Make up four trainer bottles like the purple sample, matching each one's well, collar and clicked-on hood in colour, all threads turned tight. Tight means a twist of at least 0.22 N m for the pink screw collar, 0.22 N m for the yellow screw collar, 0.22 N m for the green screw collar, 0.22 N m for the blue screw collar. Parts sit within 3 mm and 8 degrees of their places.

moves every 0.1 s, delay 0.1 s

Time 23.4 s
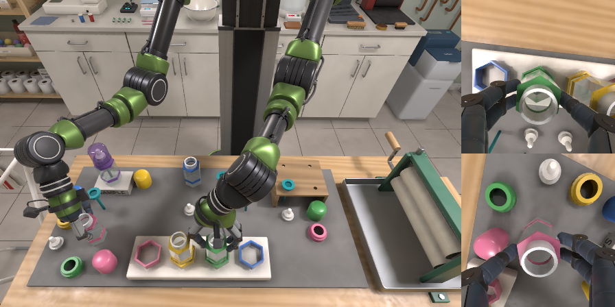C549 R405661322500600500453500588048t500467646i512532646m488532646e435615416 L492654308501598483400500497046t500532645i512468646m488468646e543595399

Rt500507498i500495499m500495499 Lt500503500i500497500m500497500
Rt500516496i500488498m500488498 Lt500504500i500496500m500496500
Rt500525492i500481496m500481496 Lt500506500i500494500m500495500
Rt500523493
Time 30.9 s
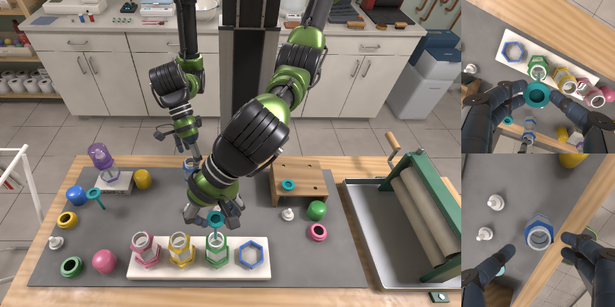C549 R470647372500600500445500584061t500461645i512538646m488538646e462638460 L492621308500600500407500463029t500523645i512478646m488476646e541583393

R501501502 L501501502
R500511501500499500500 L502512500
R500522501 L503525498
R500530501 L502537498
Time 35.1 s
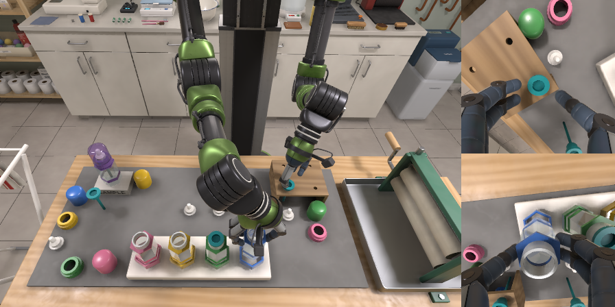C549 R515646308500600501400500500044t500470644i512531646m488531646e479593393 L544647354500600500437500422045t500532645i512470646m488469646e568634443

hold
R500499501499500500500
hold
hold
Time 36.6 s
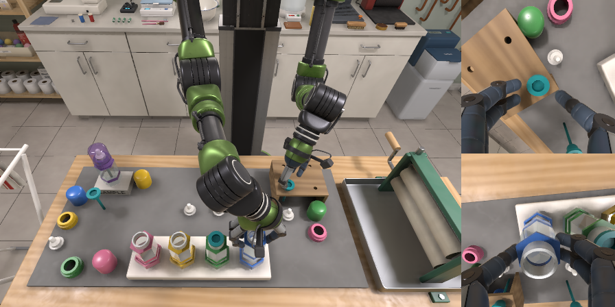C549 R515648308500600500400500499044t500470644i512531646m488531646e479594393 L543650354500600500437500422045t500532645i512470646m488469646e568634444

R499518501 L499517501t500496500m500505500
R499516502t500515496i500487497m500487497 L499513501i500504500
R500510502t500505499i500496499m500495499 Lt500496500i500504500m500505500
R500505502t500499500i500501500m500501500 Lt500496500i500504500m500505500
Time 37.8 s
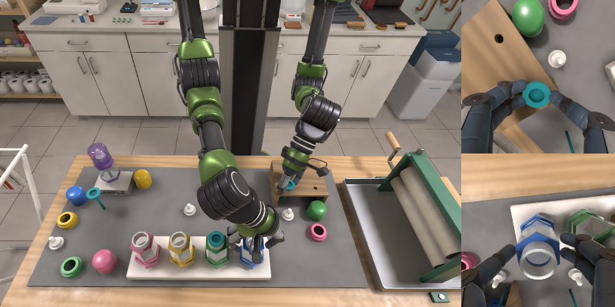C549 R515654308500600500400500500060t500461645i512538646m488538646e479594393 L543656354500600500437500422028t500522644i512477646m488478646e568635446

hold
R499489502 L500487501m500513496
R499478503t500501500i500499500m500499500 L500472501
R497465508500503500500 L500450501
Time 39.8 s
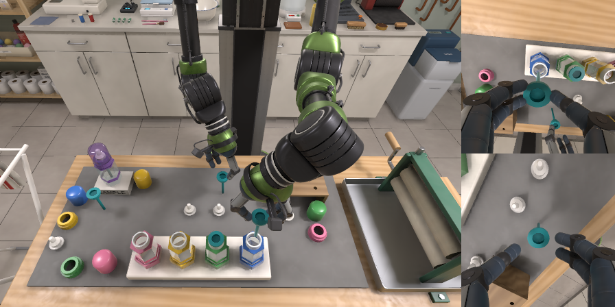C549 R494648361500600500434501575046t500468645i512531646m488531646e467635448 L515621308500600501400500502028t500524645i512478646m488478646e552584390

L500501501
hold
L500500502499500500500
hold
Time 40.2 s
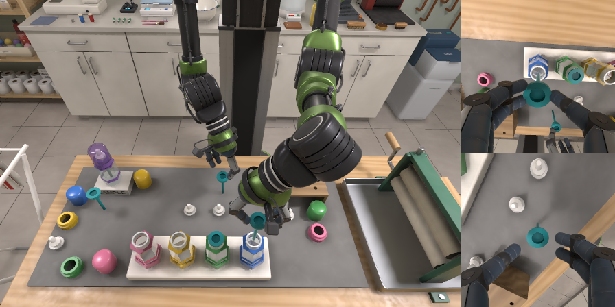C549 R494648362500600500434500575046t500468645i512531646m488531646e467635448 L514621308500600500400500503028t500524645i512478646m488478646e552584390

hold
hold
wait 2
R501500501 L502499502
hold
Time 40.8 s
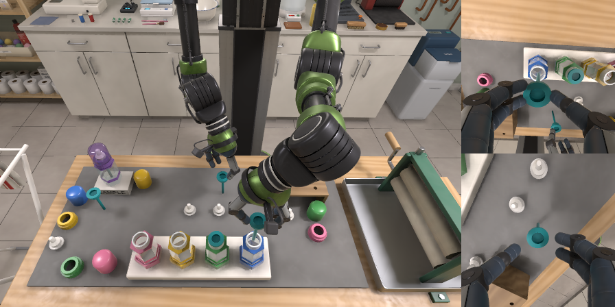C549 R494648362500600500434500575046t500468645i512531646m488531646e467635448 L514621308500600500400500503028t500524645i512478646m488478646e552584390

hold
hold
hold
R501506501 L500511502
R501513500 L500525503
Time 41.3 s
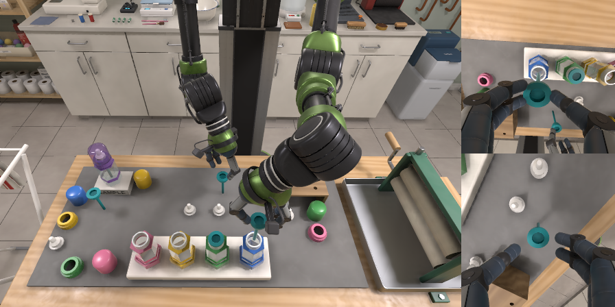C549 R494648361500600500434500575046t500468645i512531646m488531646e467635448 L515622308500600500400500503028t500524645i512478646m488478646e553585390

R501519500 L500538503
R501520500t500504500i500496500m500496500 L500544502
R501517500t500505500m500495500 L500544501
R500513501i500495500 L500540501
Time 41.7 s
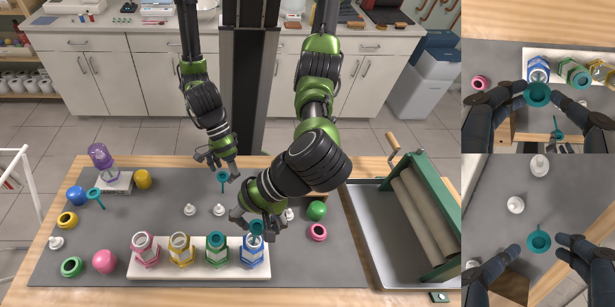C549 R495654361500600500434500575043t500469645i512529646m488529646e467636451 L514633308500600500400500503028t500524645i512478646m488478646e553588392

Rt500505500i500495500m500495500 L500532502
R500504502t500505500i500496500m500495500 L501524502
Rt500502500i500499500m500499500 L501515502
Rt500510497i500493498m500493498 L501509501t500492498i500506498m500507498
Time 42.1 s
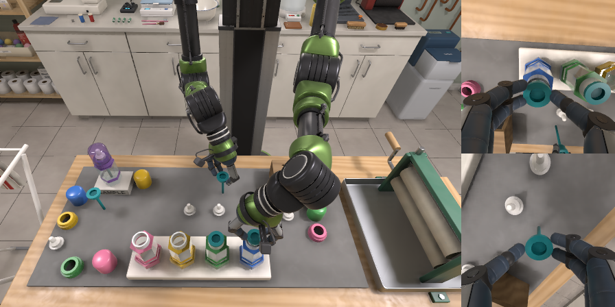C549 R495656361500600500434500575033t500474645i512524646m488524647e467636452 L514643308500600500400500503028t500524645i512478646m488478646e553589392

Rt500518493i500486496m500486496 Lt500497499i500502499m500502499
Rt500521492i500483495m500483495 Lt500501500i500499500m500499500
Rt500518493i500485495 Lt500502500i500498500m500498500
Rt500515495i500487496m500484495 Lt500503500i500497500m500497500
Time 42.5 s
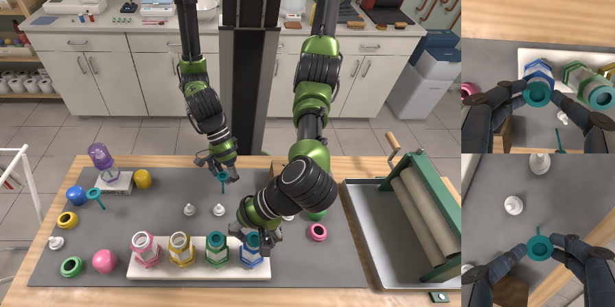C549 R495657361500600500434500575029t500478644i512522646m488524646e467636452 L514645308500600500400500503031t500525645i512476646m488477646e553589392

Rt500511497i500491498m500488497 Lt500504500i500496500m500496500
L500499502t500507500i500494500m500493500
Rt500511497m500489497 Lt500505500
Rt500511497 Lt500503501
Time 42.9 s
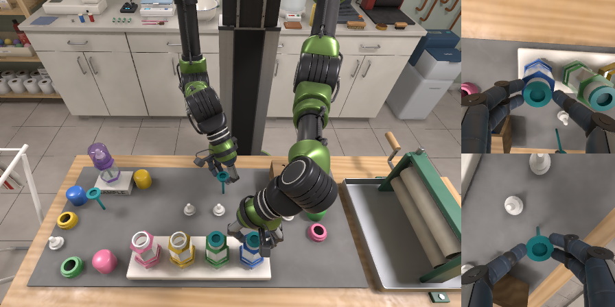C549 R495657361500600500434500575030t500477644i512523646m488524646e467636452 L514645308500600500400500503041t500530645i512472646m488472646e553589392

Rt500510497 Li500498500
Ri500492497
Rm500490497
Ri500492498
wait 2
R500490500
R499480498500499500500
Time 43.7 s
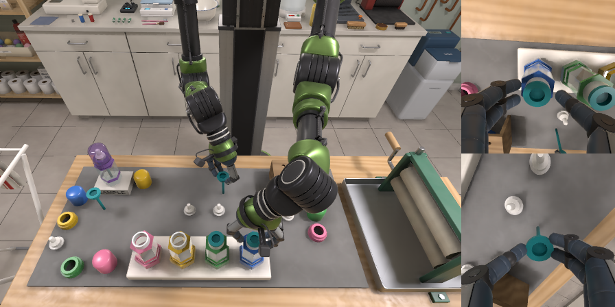C549 R495657361500600500434500575030t500477644i512523646m488524646e467636452 L514645308500600500400500503046t500532646i512469646m488469646e553589392

R495466489500496500500
R490458479500492500500
R483456464500486500500
R477459452500482500500 L501498502
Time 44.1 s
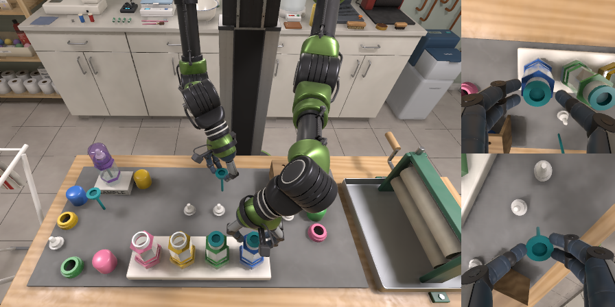C549 R493648358500600500432500573030t500477644i512523646m488524646e467635446 L514645308500600500400500503046t500532646i512469646m488469646e553589392

R473461444500479500500 L500491502
R470462440500477500500 L499483504500499500500t500499500
R470462439500477500500 L494478512501495500500t500495499i500503500m500503500
R470463439500477500500t500512497i500490497m500488497 L488480522501491499500t500496500
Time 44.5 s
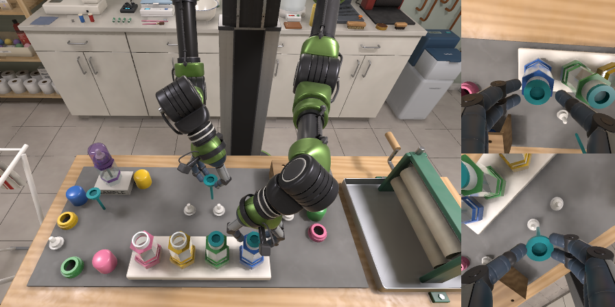C549 R485635339500600500416500554030t500477644i512523646m488524646e465623419 L514642308500600500400500502045t500532646i512469646m488469646e553591393

R470463439499477500500t500513496i500488497m500486496 L479493536500484499500t500495499i500504500m500504500
R471464440499477500500t500514495i500488496 L472508548500479498500t500489497i500509498m500509498
R473469445499479500500 L466520557500475498500t500498500i500502500m500501500
R476477452499481500500t500514496i500490497m500487496 L464525560501474498500t500502501m500500501
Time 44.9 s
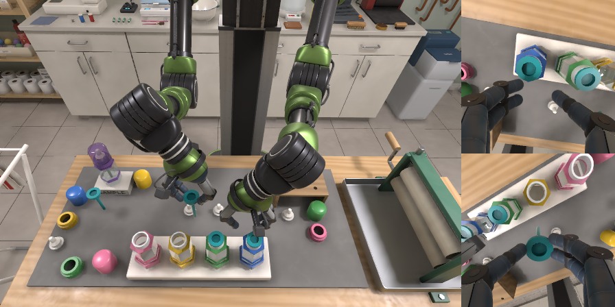C549 R476624319500600501405500531029t500477645i512522646m488523646e460605400 L507641319502600500401502485030t500523644i512475646m488475646e550605405

R483490465499487500500 L464528560501474498500m500498501
R489500479499492500500 L466530557501475498500
R496504490499496500500 L472534548501479498500
R499503497t500510497i500492498m500490497 L480538537501484499500
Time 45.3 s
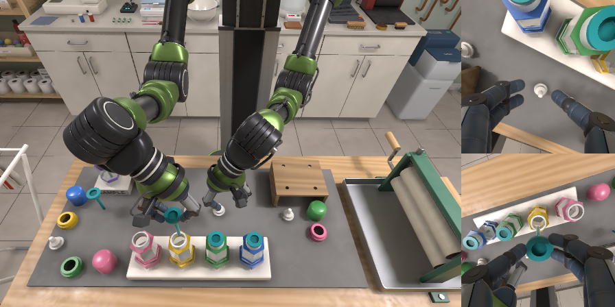C549 R470621308500600501402500517029t500477645i512522646m488523646e458594392 L496650337504600502409504458036t500527645i512474646m488474647e546618420

Rt500508498i500494498m500491497 L488536523
L495530512500495500500
Rt500508498m500492498 L499519505
L500510502
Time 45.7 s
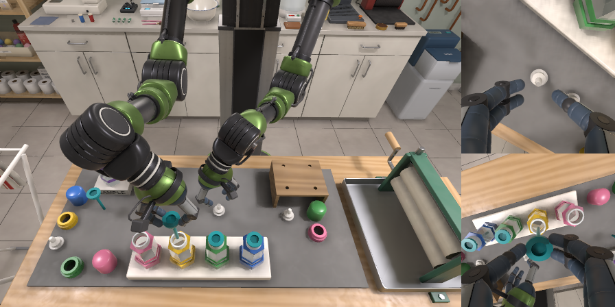C549 R470622307500600500401500516030t500476645i512522646m488523646e457594392 L491661344504600503415505448036t500527646i512474646m488474647e546621426

hold
hold
hold
hold
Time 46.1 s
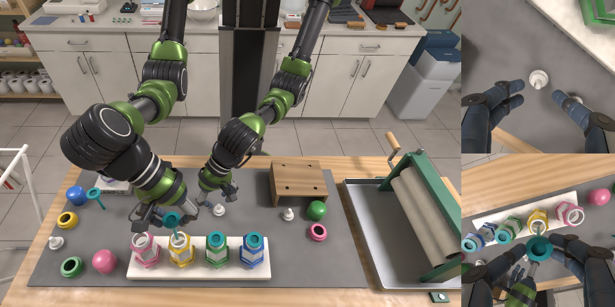C549 R470622307500600500401500516030t500476645i512522646m488523646e458594392 L491663344504600503415505448036t500527646i512474646m488474647e546622426

hold
hold
R502498501
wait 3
R500512499 L502509501
R500525498 L502519501
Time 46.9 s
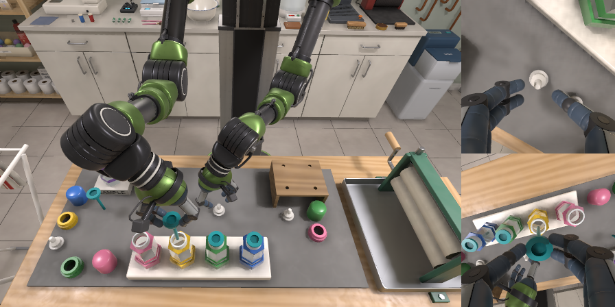C549 R470622307500600500401500516030t500476645i512522646m488523646e458594392 L491663344504600503415505448036t500527646i512474646m488474647e546622426

R500538499t500507498i500495499 L502528501
R501543500m500493498 L502530501t500496500i500504500m500504500
R502542502i500496499 L501526501t500488500i500512500m500512500
R502538503t500506499 L501520502t500491500i500508500m500509500
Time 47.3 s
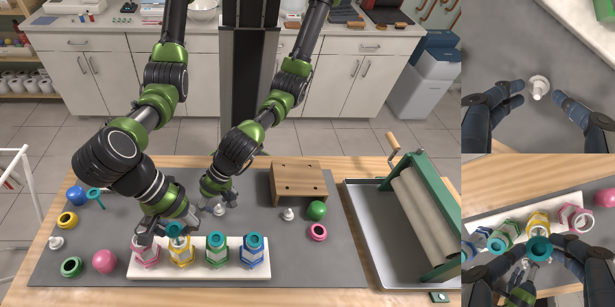C549 R470635306500600500401500516030t500476645i512523646m488523646e458597394 L492672344505600503415505448029t500523646i512477647m488477647e547622427

R502530503 Lt500496499i500503499m500503499
R501522502 Lt500499500i500503500m500501500
R501515501m500494498 L501503501t500496499m500504499
R501509501t500505499i500497499m500495499 Lt500491498i500506499m500507499
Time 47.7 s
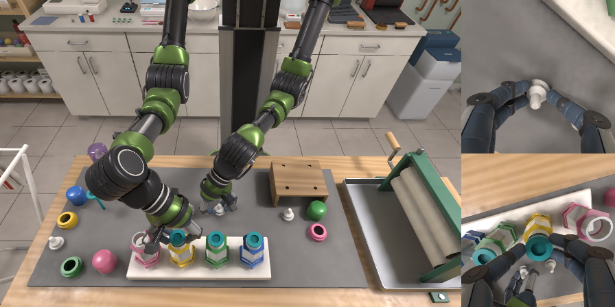C549 R470643307500600500401500516031t500475645i512523646m488523646e458599395 L492675344504600503415505448020t500519645i512482646m488481646e547623427

Rt500502500i500499500m500498500 Lt500488495i500509497m500510497
R500501501t500499500i500501500m500501500 Lt500489496
Rt500498500i500502500m500502500
Rt500497500i500504500m500503500
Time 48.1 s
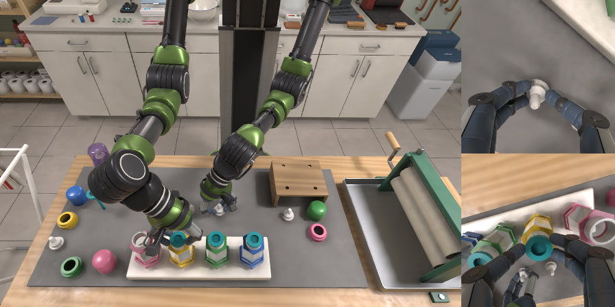C549 R470645307500600500401500516034t500474646i512524646m488525646e458600396 L492675344504600503415505448018t500517645i512483646m488482646e547622427

Rt500496500i500505500m500504500
R501499501t500495500i500506500m500505500
hold
Rm500503500
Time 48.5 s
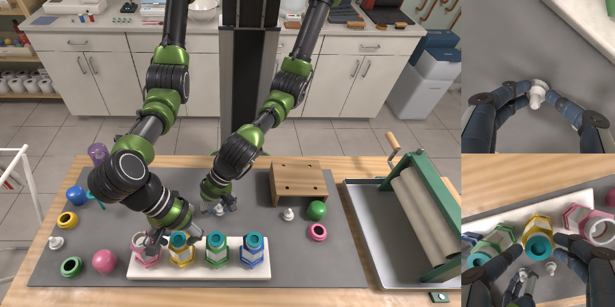C549 R470645307500600500401500516042t500470646i512529646m488529646e458600396 L492675344504600503415505448018t500517645i512483646m488482646e547622427

hold
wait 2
R500490502 L501491502
R497480503 L501479502
R487474509500503500500 L500457501t500492497i500506498m500508498
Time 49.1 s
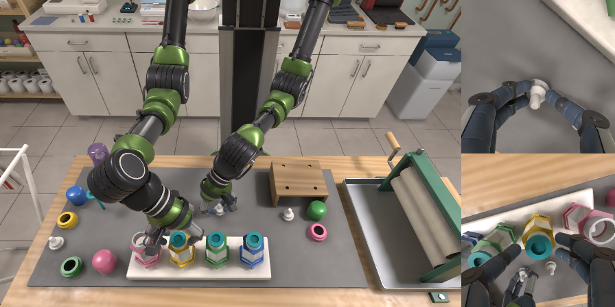C549 R470643307500600500401500516046t500468646i512531646m488531646e458600396 L492673344505600503415505448018t500517645i512483646m488482646e547623427

R474475517500506500500 L500439500t500493498i500505499m500507498
R457486528500510500500 L500429497
R444498535500512500500 L501429490i500506499m500508498
R435508540501514500500 L501440473500501500500t500491497i500507498
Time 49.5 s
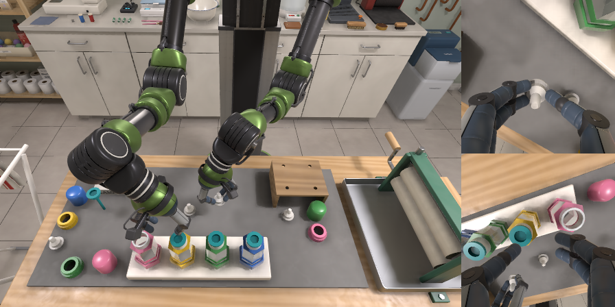C549 R459637313500600500403500525046t500468646i512531646m488531646e453605401 L491653343504600502415505448018t500518645i512483647m488482646e545620424

R432512541501515500500 L501452455t500490496i500508497m500509497
R431513541501515500500 L501463439500502500500t500493498i500505498m500507498
R432513541500516501500 L501469431500502500500
R432512542500516501500 L501476431500502500500
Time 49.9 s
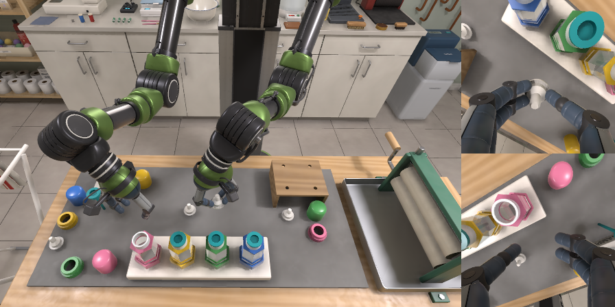C549 R436641325501600500409501541046t500468646i512531646m488531646e444614411 L491640326504600503414505449018t500518645i512483646m488482647e541606409

R432512543500515501500 L501484438t500491497i500506498m500508498
R432512543501515500500 L501495455499501500500t500490496i500507497m500509497
R435512541501514500500 L502503473t500489496
R445510535501513500500 L501506487
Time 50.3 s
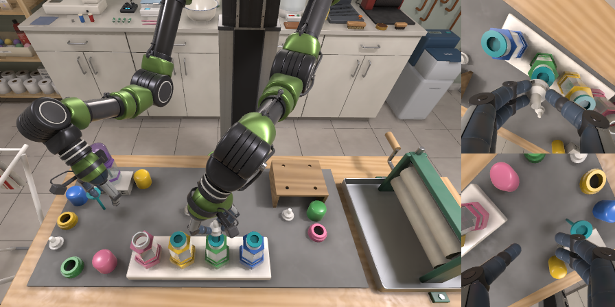C549 R414646338501600500417501555046t500468646i512531646m488531646e436619421 L491637309505600503413506451018t500518645i512483646m488482647e539587396

R458507527500510501500
R475504517 Lt500493498i500505499m500507498
R488502509 L502500501
hold
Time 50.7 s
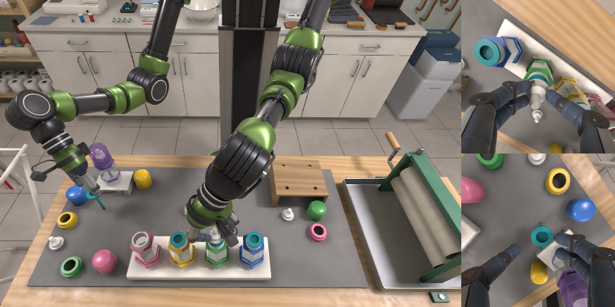C549 R403648344500600500422500562046t500468646i512531646m488531646e433621425 L491638307505600503413505451018t500518645i512483646m488482647e539585395

hold
hold
R501506501 L501501503
R500513501 L501504504
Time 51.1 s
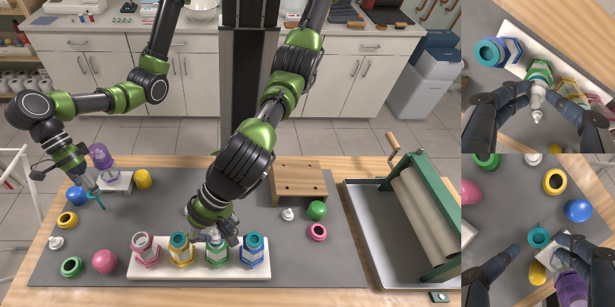C549 R403648345500600500422500562046t500468646i512531646m488531646e433621425 L491639307505600502413505451018t500518645i512483646m488482647e539585395

R501518501 L501507504
R501519501t500505500i500496500m500496500 L501508503
R501516501m500495500 L501507502
R501513501t500506500i500495500 L501505502
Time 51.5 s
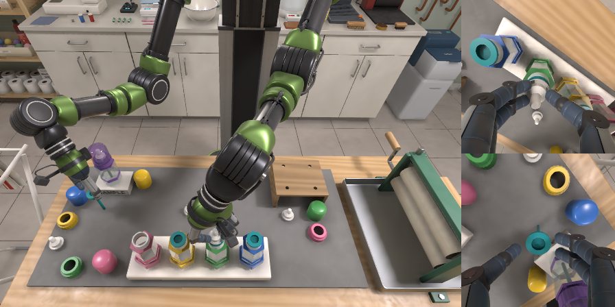C549 R403654345500600500422500562040t500471646i512528646m488528646e434622426 L491641308505600502413505451018t500518645i512483646m488482647e539586395

Rt500506500i500496500m500495500
Ri500496500m500495500
Rt500502499i500499500m500499500
R501500501t500505498i500497499m500497499 L502501502t500491497i500506498m500508497
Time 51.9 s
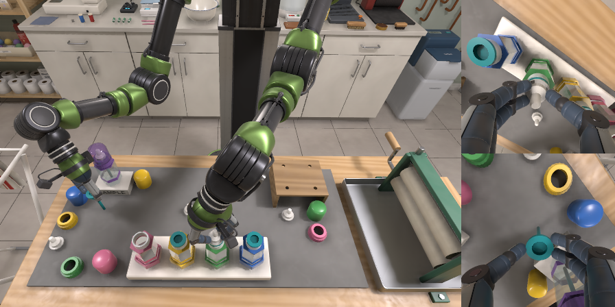C549 R403656345500600500422500562032t500475646i512525646m488524647e434622427 L491642308505600502413505451018t500518645i512483646m488482647e539586395

Rt500509496i500494498m500494498 Lt500490496i500507497m500509497
Rt500511497i500492498m500492498
R501497501t500512496i500491498m500490497 Lt500492497i500506498m500507498
R502488501500501500500t500517494i500486496m500485495 Lt500497500i500502500m500502500
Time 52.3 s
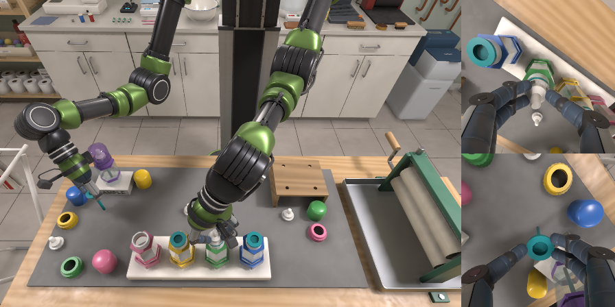C549 R403656345500600500422500562029t500478644i512524646m488524646e434622427 L491642308505600502413505451018t500518645i512483646m488482646e539586395

R505475498500502500500 Lt500501500i500499500m500499500
R515462489500506500500m500485496 Lt500502500i500498500m500498500
R527453478500511500500m500486496 L502500502t500503500i500496500m500496500
R541452466500517500500t500515495i500487496 Lt500504500i500495500m500495500
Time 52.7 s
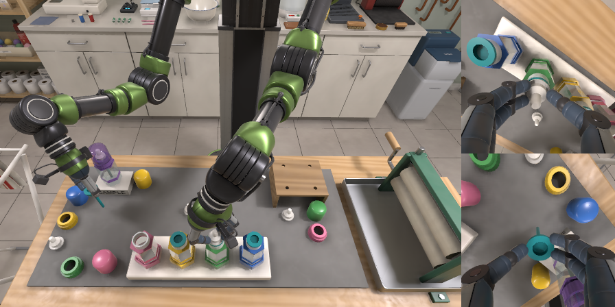C549 R406647342500600500425500566028t500478644i512523646m488524646e434620424 L491642308505600502413505451022t500520645i512481646m488481646e539586395

R551454458500522500500 L502498502t500509500i500491500m500491500
R557456453500525500500 L501489503t500507500m500494500
R560457451499526500500 L500481505i500496500
R561457450499526500500t500514495i500488496m500487496 L494481514t500501500
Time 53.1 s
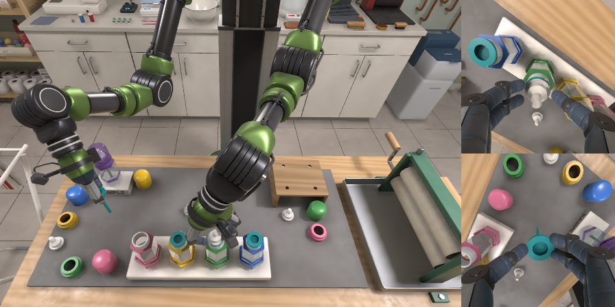C549 R423633328500600501444499583028t500478644i512523646m488524646e440616414 L491640308505600502413505451037t500528645i512473646m488473646e539586395

R561459451499525500500i500488497 L488489524
R558463453499524500500 L479508538
R553471457499522500500 L473526548500499500500
R540484468499517500500 L470539555
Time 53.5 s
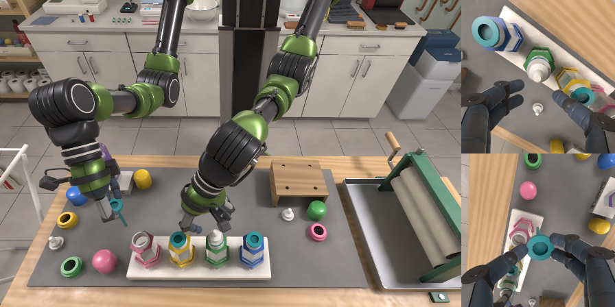C549 R441622312500600501468499595028t500478644i512523646m488524646e449608403 L485640317505600502413505450037t500528645i512473646m488473646e537595402

R527497480499511500500 L468545557
R514503491499506500500 L467546558500498500500
L468545556
L473538548
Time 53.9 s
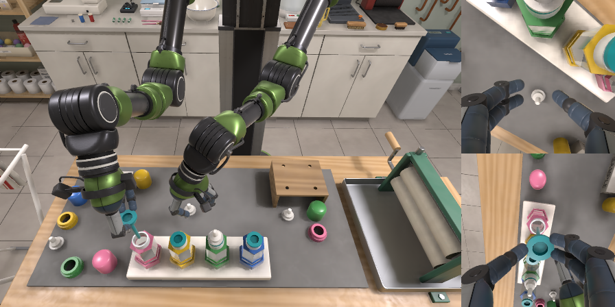C549 R447621307500600501477499597028t500478644i512523646m488524646e453605400 L475655335505600502414505449037t500528645i512473646m488473646e535608415

L480529537
Rt500513496 L489518522
L495509512
L499503505
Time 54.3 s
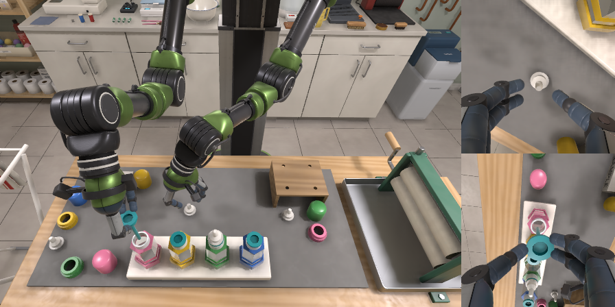C549 R447622307500600500478500597029t500478644i512523646m488524646e453605401 L469662344505600502414505449037t500528645i512473646m488473646e534613421

hold
Rt500511497i500491497m500490497
Rt500508498i500493498m500492498
R501500501 L501501501
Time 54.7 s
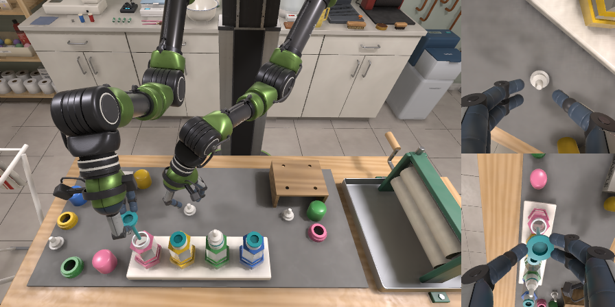C549 R447622307500600500478500597029t500478645i512523646m488524646e453605401 L469663344505600502414505449037t500528645i512473646m488473646e534613421

R498511501t500507498i500494498m500493498 L501509501
R495524502 L500519501500499501500
R496536502t500507499i500495499m500494499 L500526501
R499542501t500506499 L500529501t500496500i500503500m500504500
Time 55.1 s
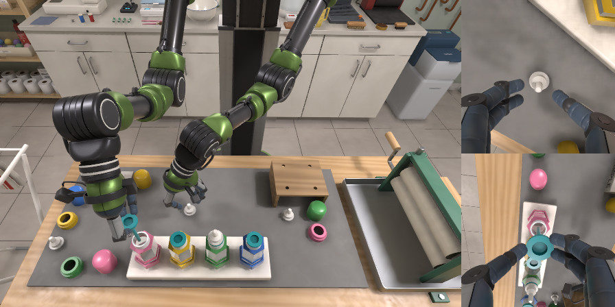C549 R446628307500600500478500597030t500477645i512523646m488524646e453607402 L469667344504600503415505448037t500528645i512473646m488473646e534613421

R502542500 L501525501500500500500t500488500i500511500m500511500
R503538501 L501520501t500488500m500511500
R503530501 Lt500499500i500501500m500501500
R502523501 Lt500496498i500503499m500504499
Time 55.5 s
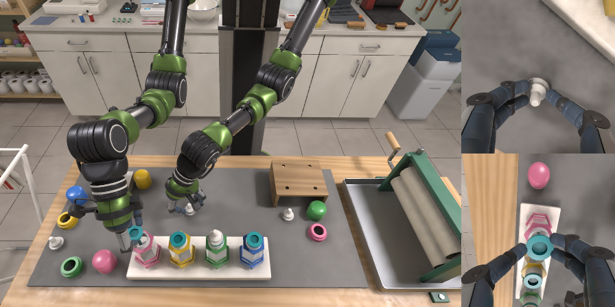C549 R446639307500600501478500597030t500477645i512523646m488524646e453610405 L469674344504600503415505448020t500518646i512481646m488481647e534613421

R502515501 L502503502t500492497i500506498m500506498
R501509501t500504499i500497499m500496499 Lt500488496i500508498m500509498
Rt500501500i500499500m500499500 Lt500490497
R501501501t500499500i500501500m500501500 Li500507498
